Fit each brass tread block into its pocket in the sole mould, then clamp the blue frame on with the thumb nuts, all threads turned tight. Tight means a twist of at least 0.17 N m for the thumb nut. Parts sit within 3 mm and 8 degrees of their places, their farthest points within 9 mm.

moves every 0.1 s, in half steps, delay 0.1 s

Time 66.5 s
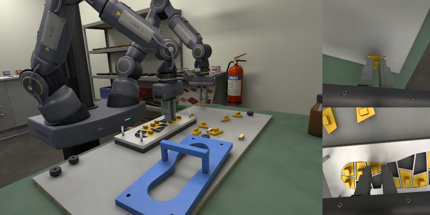C515 R505554413500600500437500422017e443450397 L546556478500600500412500547008e504443514

R485430407 L438434426500570500500
R482442379 L419460403500592500500
R480460363 L409480392500604500500
R480480361 L408496389500606500500
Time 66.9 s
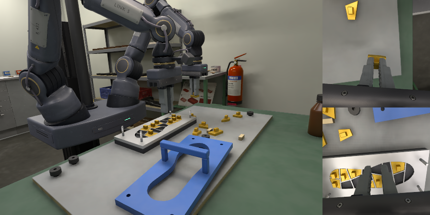C515 R503541393501600500437500422017e433447390 L533544462500600500447500585008e497439515

R480492361 L408500389500606500500
R481498366 L411502393497604501500
R481500366 L412506395497604501500
R482500369 L420520406500594500500
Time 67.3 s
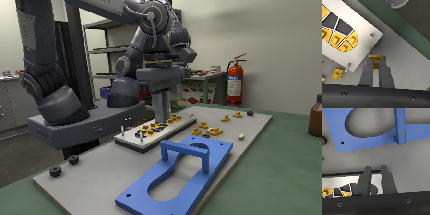C515 R499540365501600500437501422017e428450381 L515544439500600500520500598008e502441505

R481500375 L434540424500574500500
R485498398 L456548449499548502500
R489498433 L479538478497522501500
R495498470 L495520496498506499500
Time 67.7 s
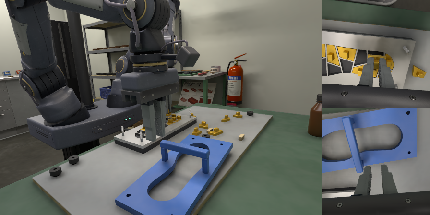C515 R496540341500600500437501422017e428456373 L503552425500600501563500578008e510448489

hold
hold
hold
hold
R499498502
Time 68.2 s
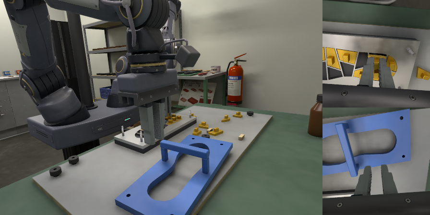C515 R495540338501600500437500422017e428457372 L503554425500600500564500577008e511449487

L500498504
R500498504
R500498504 L501500503
hold
hold
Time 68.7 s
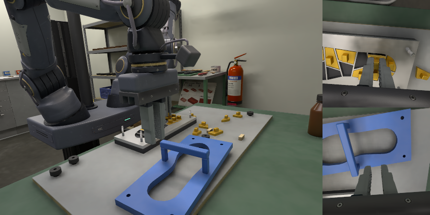C515 R496540339501600500437500422017e428457372 L503554425500600500563500577008e511449488

L499498502
hold
L497502503
L497508503
L497516503
L499516502
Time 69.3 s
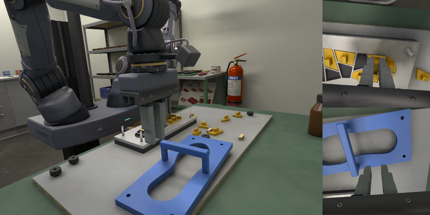C515 R496540339501600500437500422017e428457372 L503555425500600500563500577008e511449487

L499510502
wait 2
L499500502500500500510
L499500502500500500508
hold
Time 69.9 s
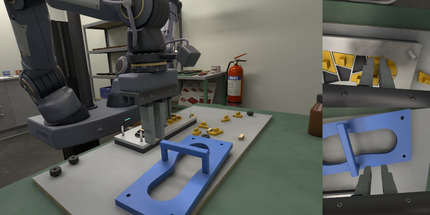C515 R496540339501600500437500422017e428457372 L503557425500600500563500577008e512450486

hold
hold
hold
L497494501
L497486501
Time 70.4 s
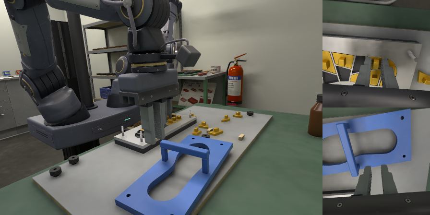C515 R496540339501600500437500422017e428457372 L503558425500600500563500577016e512450486

L504470500500498500500
L515452495
L540448487500494500500
L576462474500490500500
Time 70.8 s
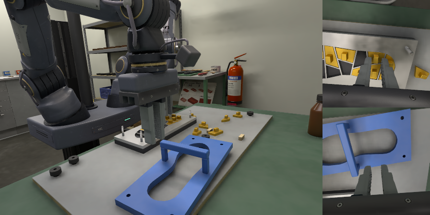C515 R496540339501600500437500422017e428457372 L504552425500600500563500578016e510448489

L606484465500484500500
L619504459500482500500
L609524463500484500500
L579542473498490499500
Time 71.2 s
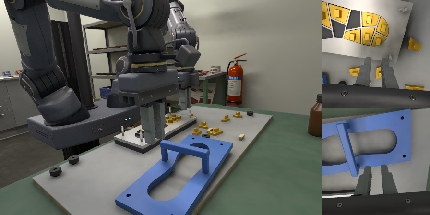C515 R496540339501600500437500422017e428457372 L523548418500600500555500584016e515453487

L545546486499494497500
L518536494
L503518499
hold
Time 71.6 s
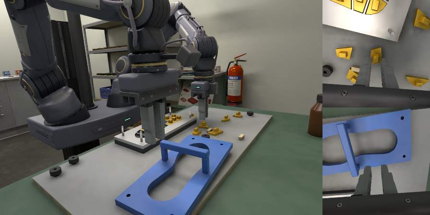C515 R496540339501600500437500422017e428457372 L535556414500600500550500586016e520460482

hold
hold
L497510501
L497520501
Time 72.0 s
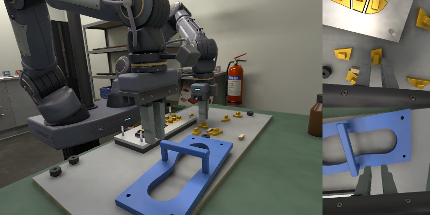C515 R496540339501600500437500422017e428457372 L535557414500600500550500586016e521460482

L497522503
L497514501499500502483
hold
L499502502
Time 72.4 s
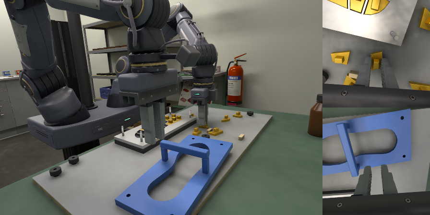C515 R496540339501600500437500422017e428457372 L535561414500600500550500586016e522462481

hold
L499498502
L497488501
L492472499
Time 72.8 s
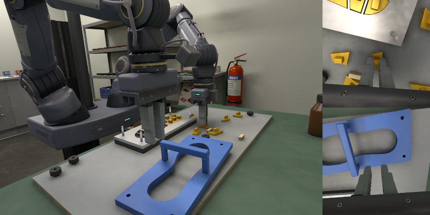C515 R496540339501600500437500422017e428457372 L535561414499600500550500586008e522462481

L467448490501502498500
L439436481501504498500
L403448468500508500500
L381472458500510500500
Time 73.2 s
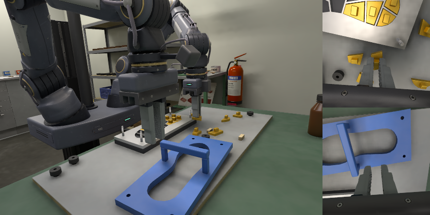C515 R496540339500600500437500422017e428457372 L526551412500600500552500585008e518457481

L367490455500512500500
L367496455500512500500
L371498456499512502500
L376500459499512502500
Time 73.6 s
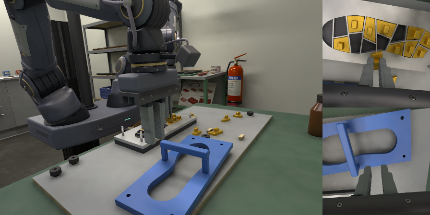C515 R496540339500600500437500422017e428457372 L500549402500600500559500581008e511454473

L405508468
L439516481500504500500
L473522491
L490524498
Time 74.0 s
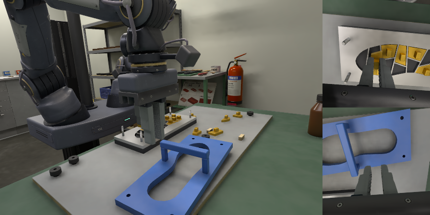C515 R496540338501600500437500422017e428457372 L483551396500600500563500578008e504455462

L499516502
hold
hold
hold
L499500502498502499500
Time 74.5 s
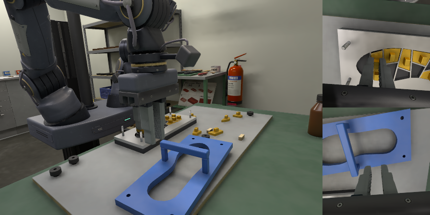C515 R496540339501600500437500422017e428457372 L482554396500600500563500578008e504457460

L498504504
L498512504500502500500
L499518502
hold
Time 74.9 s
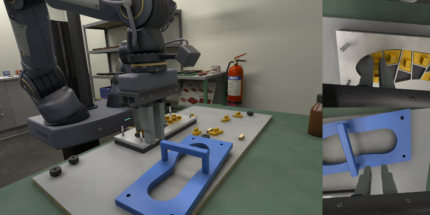C515 R496540339501600500437500422017e428457372 L482556396500600500564500577008e504457460

L499502502
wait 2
L499500502500500500510
L499500502500500500508
hold
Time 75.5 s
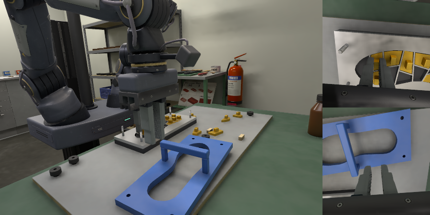C515 R496540339501600500437500422017e428457372 L482557396500600500564500577008e504458459

hold
hold
hold
L499492502
L499480502
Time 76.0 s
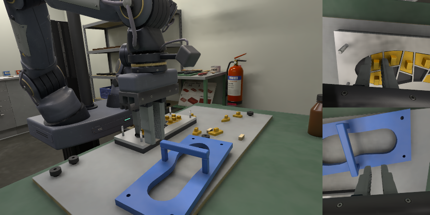C515 R496540339501600500437500422017e428457372 L482557396500600500564500577016e504458459

L508470501500494500500
L525468502500486500500
L559476503500468500500
L597486506500446500500
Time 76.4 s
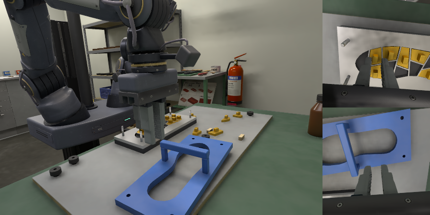C515 R496540339501600500437500422017e428457372 L484553396500600500560500580016e504456461

L626496505500430500500
L638500506500424500500
L640504507500424500500
L640510507500424500500
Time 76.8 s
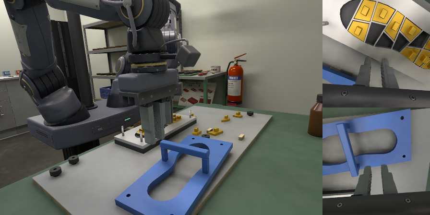C515 R496540339501600500437500422017e428457372 L508551397500600500520500598016e509457466

L634518507498426499500
L618524504499434497500
L587522504501450498500
L549514503501472498500
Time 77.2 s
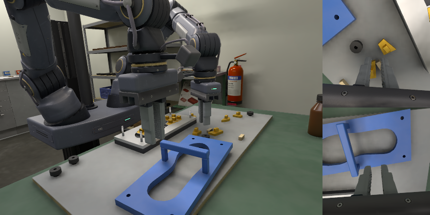C515 R496540339501600500437500422017e428457372 L535555398499600500469500595016e515463466

L516504503
L502500501498498499500
hold
hold
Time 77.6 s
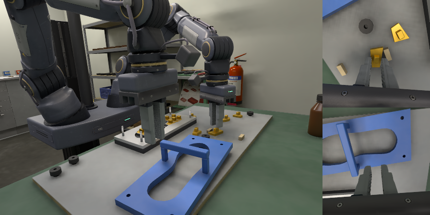C515 R496540339501600500437500422017e428457372 L542557398500600500457500590016e517465465

hold
hold
hold
L497498501
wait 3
L497508501
L497518501500502500500
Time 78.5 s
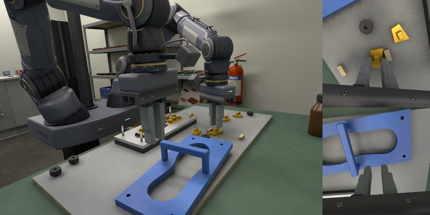C515 R496540339501600500437500422017e428457372 L541557398500600499457500590016e517465465

L497520503
L499512502500500500483
hold
hold
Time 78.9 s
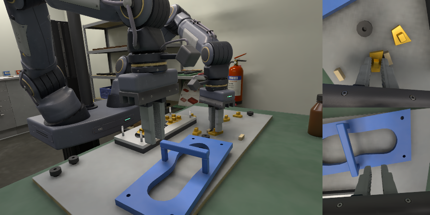C515 R496540339501600500437500422017e428457372 L541560398500600500457500590016e517466465

hold
hold
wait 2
L499492502
L497484503500502500500
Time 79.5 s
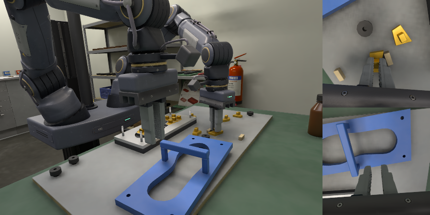C515 R496540339501600500437500422017e428457372 L541560398500600500457500590008e518467464

L488464502500508500500
L471448501500518500500
L434444502500542500500
L397454502500566500500
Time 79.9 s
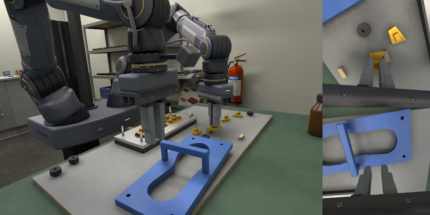C515 R496540339500600500437500422017e428457372 L539554398500600500462500593008e516464466

L369472501500584500500
L361488500500592500500
L363498501500590500500
L369500501500586500500
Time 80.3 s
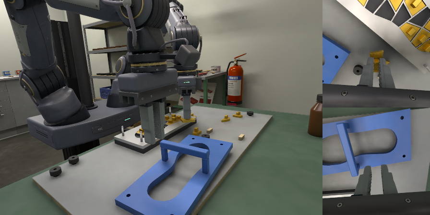C515 R496540339501600500437500422017e428457372 L515548398500600500516500599008e511456469

L397512502500568500500
L430524501500546500500
L467526501502522501500
L488518502
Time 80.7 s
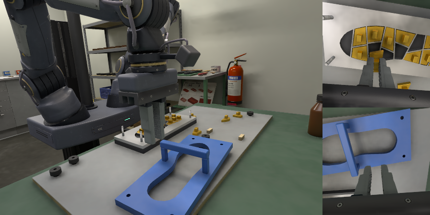C515 R496540339501600500437500422017e428457372 L494551398501600500561500579008e507455466

L499508502499500502500
hold
hold
hold
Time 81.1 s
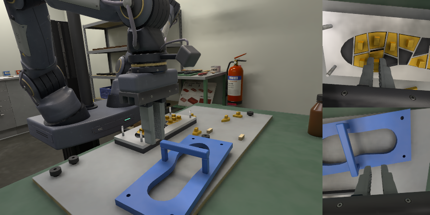C515 R496540339501600500437500422017e428457372 L492554397500600500563500577008e508457464

L499498502
hold
L499500502
L498502504
L498508504
L498516504
L499516502
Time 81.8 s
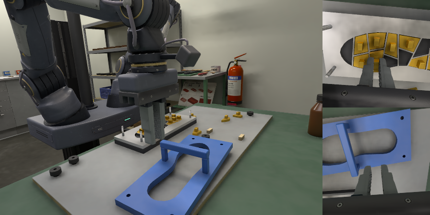C515 R496540339501600500437500422017e428457372 L492554398500600500563500577008e508457464

L499508502
hold
hold
L499500502500500500510
L499500502500500500508
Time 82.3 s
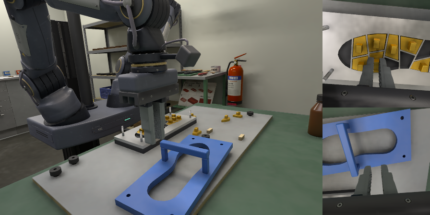C515 R496540339501600500437500422017e428457372 L492557398500600500563500577008e508458463

hold
hold
hold
hold
L501492503
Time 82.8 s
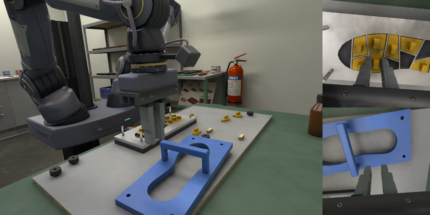C515 R496540339501600500437500422017e428457372 L492557398500600500563500577016e508458463

L500480504
L511464515498486499500
L530448537498466499500
L553450566500440500500
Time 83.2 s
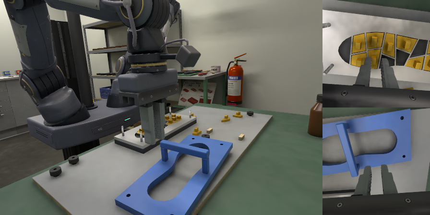C515 R496540338501600500437500422017e428457372 L494552399500600499558500581016e508456466

L575470590500418500500
L586492604502406501500
L591498608502400501500
L589500607500400500500
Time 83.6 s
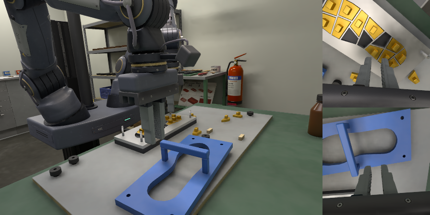C515 R496540339501600500437500422017e428457372 L509547418500600500504500600016e507447482

L587504608500400500500
L571518589500418500500
L550540562502442501500
L528550536503466499500
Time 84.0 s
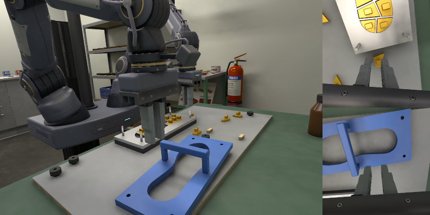C515 R496540339501600500437500422017e428457372 L525549437500600499443501582016e505443496

L511540515
L500522504
hold
L498500499
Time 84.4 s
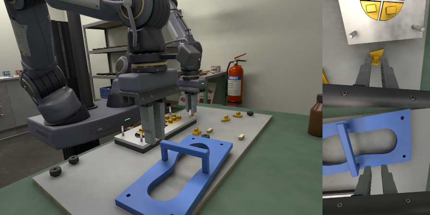C515 R496540339501600500437500422017e428457372 L528557441500600500435500576016e507445495

hold
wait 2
L498510499
L498520499
L497522501
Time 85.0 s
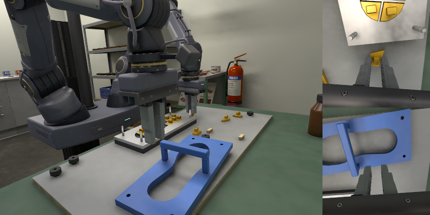C515 R496540339501600500437500422017e428457372 L528558440500600500436500577016e508445494

L499514502500498500483
L499508502
hold
hold
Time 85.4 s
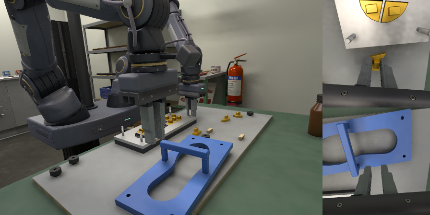C515 R496540339501600500437500422017e428457372 L528561440500600500435500576009e509447492

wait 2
L499496502
L497486501
L496472498498496499500
L485448489498476499500
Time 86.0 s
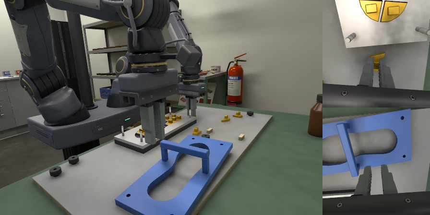C515 R496540339500600500437500422017e428457372 L528559440500600500435500576008e509446493

L472432479500450500500
L453442467500422500500
L442466458499402502500
L435486453499388502500
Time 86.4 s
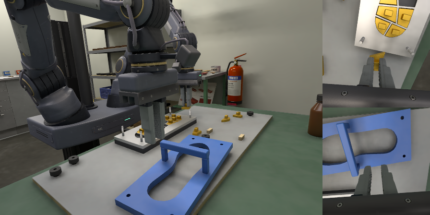C515 R496540339500600500437500422017e428457372 L521548435500600500410501543008e502442494

L437496454500388500500
L437500454500388500500
L437502454499388502500
L442512458499396502500
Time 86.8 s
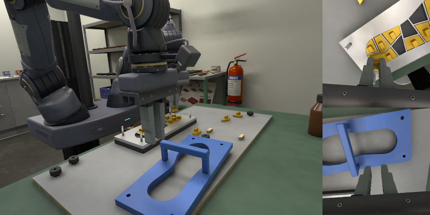C515 R496540339500600500437500422017e428457372 L508548425500600500405500467008e494439485

L450524464500412500500
L468530478500442500500
L484526491500472500500
L494516500497490501500
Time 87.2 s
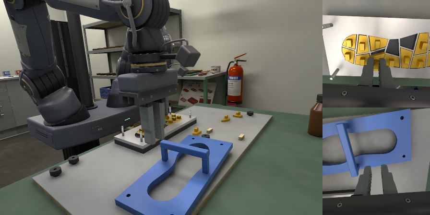C515 R496540338501600500437500422017e428457372 L500553419500600500435500424008e488440475

L497506501
L501500503500500500500
hold
L499498502
